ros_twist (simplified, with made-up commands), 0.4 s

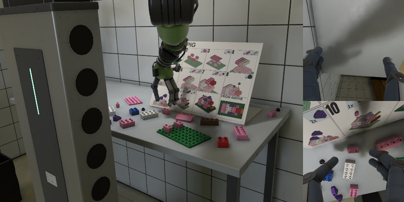R 339 4 802, 0 -2 -100, -21 -98 2, 67, tips 0 -42 146, 12 41 147, -12 41 147. L 443 593 942, 0 0 -100, -100 0 0, 126, tips 0 75 145, 12 -74 147, -12 -74 147. Base. Camera -496 -613 1138, 74 60 -31, 62 -78 -6

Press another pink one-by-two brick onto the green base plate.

right_twist: {linear: {x: 0.000, y: 0.001, z: -0.029}, angular: {x: 0.00, y: 0.00, z: 0.00}}
right_gripper: {position: 0.057}
right_thumb: {thumb_x: 0.000, thumb_y: 0.010, thumb_z: 0.000}
right_index: {index_x: 0.000, index_y: -0.013, index_z: 0.000}
right_middle: {middle_x: 0.000, middle_y: -0.012, middle_z: 0.000}
left_twist: {linear: {x: 0.000, y: 0.000, z: 0.000}, angular: {x: 0.00, y: 0.00, z: 0.00}}
left_gripper: {position: 0.126}
left_thumb: {thumb_x: 0.000, thumb_y: 0.000, thumb_z: 0.000}
left_index: {index_x: 0.000, index_y: 0.000, index_z: 0.000}
left_middle: {middle_x: 0.000, middle_y: 0.000, middle_z: 0.000}
cmd_vel: {linear: {x: 0.000, y: 0.000}, angular: {z: 0.000}}
